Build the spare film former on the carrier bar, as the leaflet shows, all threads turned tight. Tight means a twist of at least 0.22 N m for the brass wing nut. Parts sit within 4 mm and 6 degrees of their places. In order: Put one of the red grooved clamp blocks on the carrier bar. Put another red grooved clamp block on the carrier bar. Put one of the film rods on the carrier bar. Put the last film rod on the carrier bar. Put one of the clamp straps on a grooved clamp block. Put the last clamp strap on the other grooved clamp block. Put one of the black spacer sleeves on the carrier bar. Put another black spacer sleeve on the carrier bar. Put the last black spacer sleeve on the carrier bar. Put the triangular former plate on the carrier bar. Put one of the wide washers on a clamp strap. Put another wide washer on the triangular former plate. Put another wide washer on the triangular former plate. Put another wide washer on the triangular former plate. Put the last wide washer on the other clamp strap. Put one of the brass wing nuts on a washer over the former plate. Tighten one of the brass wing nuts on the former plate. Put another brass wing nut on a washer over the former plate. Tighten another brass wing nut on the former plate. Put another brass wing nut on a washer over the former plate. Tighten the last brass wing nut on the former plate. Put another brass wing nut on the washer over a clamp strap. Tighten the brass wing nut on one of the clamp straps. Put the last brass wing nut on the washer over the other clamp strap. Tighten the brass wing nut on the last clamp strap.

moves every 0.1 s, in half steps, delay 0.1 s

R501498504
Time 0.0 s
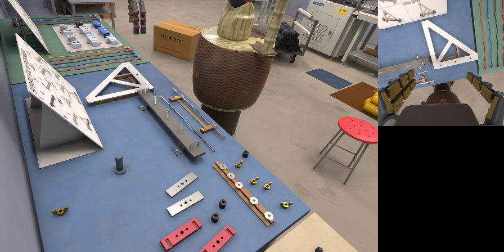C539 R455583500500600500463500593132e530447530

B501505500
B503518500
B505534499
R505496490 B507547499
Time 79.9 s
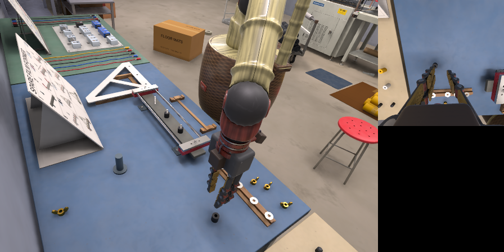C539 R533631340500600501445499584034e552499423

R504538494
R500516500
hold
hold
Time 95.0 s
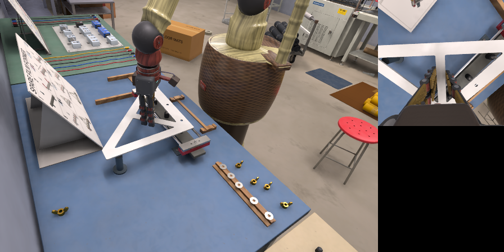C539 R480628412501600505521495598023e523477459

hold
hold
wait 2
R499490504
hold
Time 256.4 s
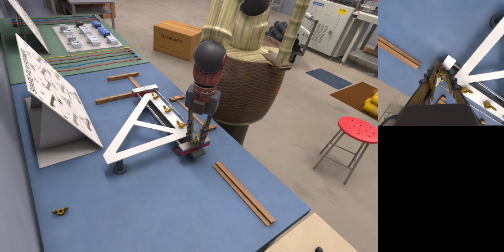C539 R520631395500600500408500540026e544476450

R501496504500564500500
R501496502500556500500
R501496504500556500500
R501496504500556500500
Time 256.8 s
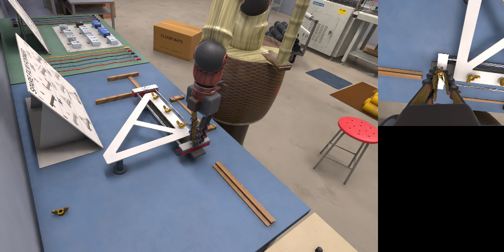C539 R520631395499600500435499576015e544476450

R501496504500554500500
R501496504500554500500
R503496503500554500500
R503496503500554500500
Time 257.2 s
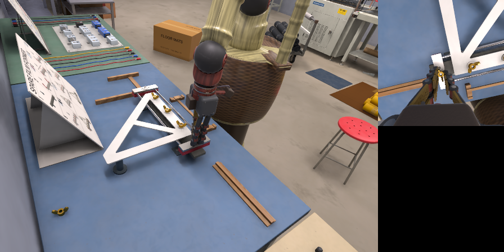C539 R520631395500600501469499595014e544476450

R503496503500554500500
R503496503500556500500
R503496503500556500500
R503496503501556502500
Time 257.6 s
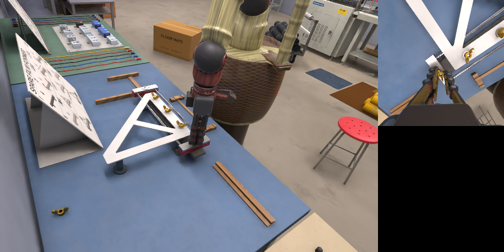C539 R520631395500600501506499600014e544476450

R503496503501556502500
R503496503500556500500
R503496503498556501500
R503496503498556501500
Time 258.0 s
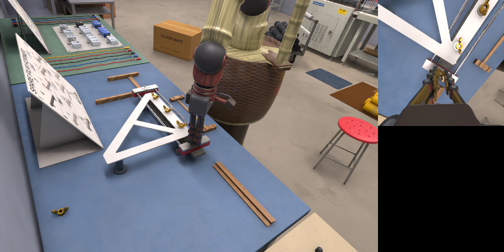C539 R520631395500600501543499590014e545476450

R503496503498552501500
R503496503500540500500
R503496503500528500500
R503496503498522501500
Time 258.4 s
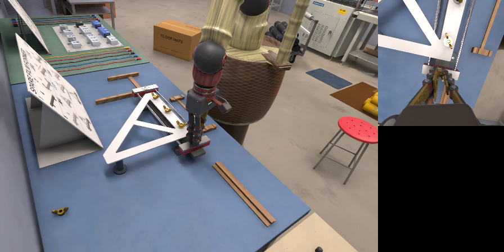C539 R520631395500600501569499573014e544476450

R503496503498520501500
R503496503498520501500
R503496503500520500500
R503496503500520500500
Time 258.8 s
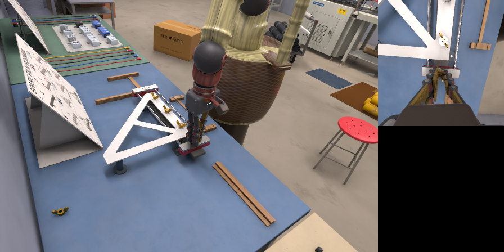C539 R520631395500600501578499563014e544476450

R503496503500520500500
R503496503498520501500
R503496503498520501500
R503496503498520501500
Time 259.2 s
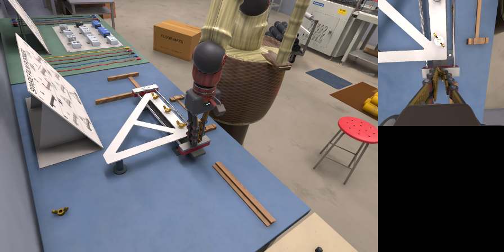C539 R520631395501600501585499553014e544476450

R503496503500520500500
R503496503500520500500
R503496503498520501500
R505496502498520501500
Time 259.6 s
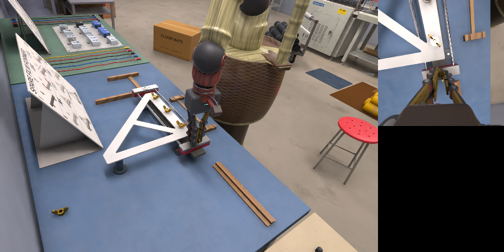C539 R520631395501600501591499542014e544476450

R505496502498520501500
R501496502500500500500
hold
hold
